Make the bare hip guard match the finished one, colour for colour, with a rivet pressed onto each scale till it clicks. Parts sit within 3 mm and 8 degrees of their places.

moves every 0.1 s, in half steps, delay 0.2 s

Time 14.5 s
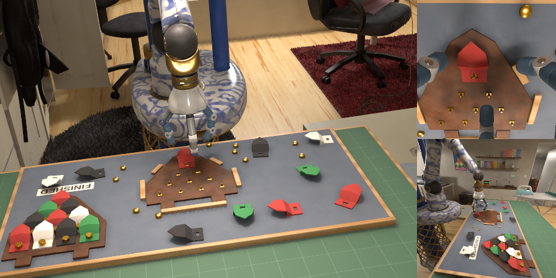C529 R480662535500600500592500461069t500449646i534520642m467519640e468542592

R518508534t500512491i491495495m509494496
R519510536t500511488i492495498m508495498
R518512534t500512490i495497499m505497499
R517512530t500509495i496498500
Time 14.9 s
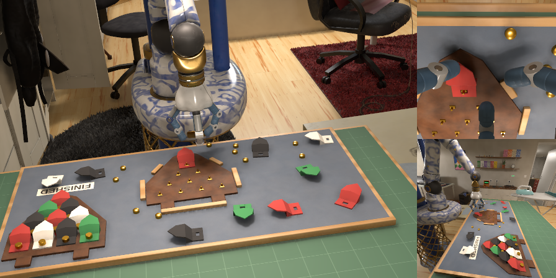C529 R483664542500600500592500461041t500464638i522513633m479512633e469541595

R514512529t500507498
R514514527t500505499
R512516523t500505500i499499500
R511516520t500503500
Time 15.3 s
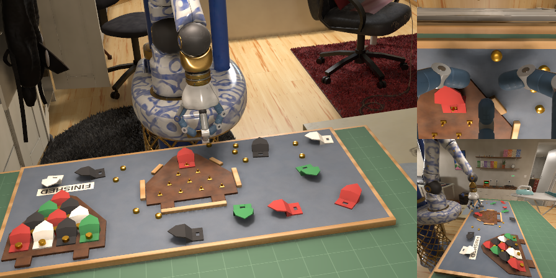C529 R486666548500600500592500461030t500474633i519511633m481511632e470541597

R507516514500502500500t500504498i496497497m504498498
R506514511t500502500i500500499m501500500
R503514508t500502499i497498498m503498498
R501512504t500500501i502501501m499501501
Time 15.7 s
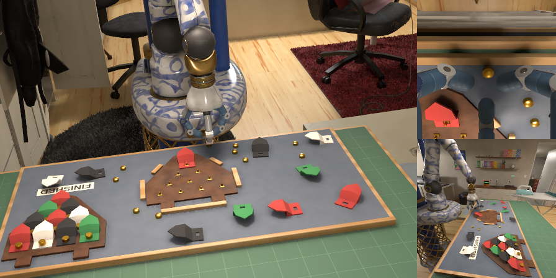C529 R488670551500600500592500460024t500479632i516509631m483510631e471541595

R501510502
R501506502
hold
R500500500
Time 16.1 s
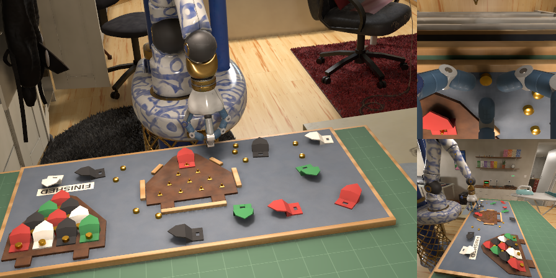C529 R488672552500600500592500460025t500479632i518510632m482510632e472541594

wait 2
R500512500t500505500i496498500m504497500
R498522501i491495500m508495500
R497520499t500505500i496498500m504497500
R499512498t500504500i496498500m504498500
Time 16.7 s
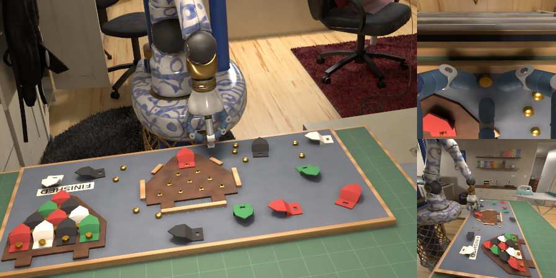C529 R488674552500600500592500460021t500482633i516509632m484509632e472542591

R500504500t500504500i497498500m503498500
hold
Rt500502498i496498497m504498497
Rt500509493i486492489m514492489
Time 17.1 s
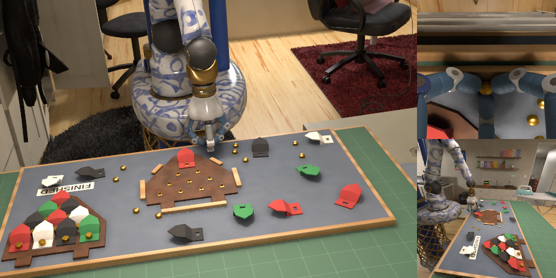C529 R488676552500600500592500460011t500486633i512507633m488507633e472543590

R500502500t500515488i480488480m521488480
R500492500t500514490i481489483m519489483
R500482500
R497466497t500513491i482490484m518490484
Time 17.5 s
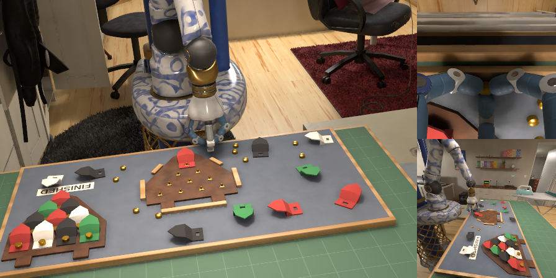C529 R488676552500600500592500460008t500487631i510506631m490506631e472543590

R492454488502500499500i483490485
R479456463506500500500t500512491m517490485
R466466438509500501500t500511492i484491486m517490486
R456482422509500501500m516491486
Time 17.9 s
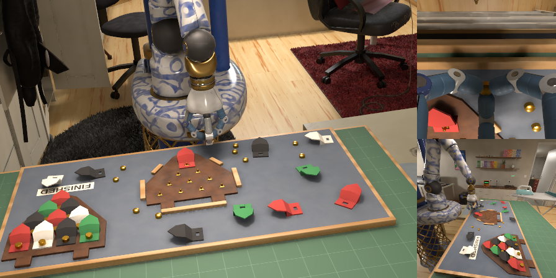C529 R487668550500600501592500460008t500487631i510506632m490506632e470541595

R456496420509500501500i484491487
R460506431509500501500
R469514445507500502500i485491487m516491487
R480516467
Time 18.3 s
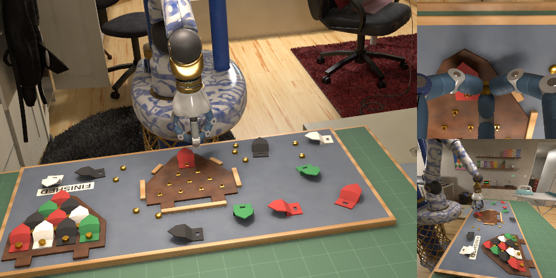C529 R478665534500600508592503460008t500487631i510506632m490506632e467545584

R490516484
R498510494500500500500
R499504498
hold
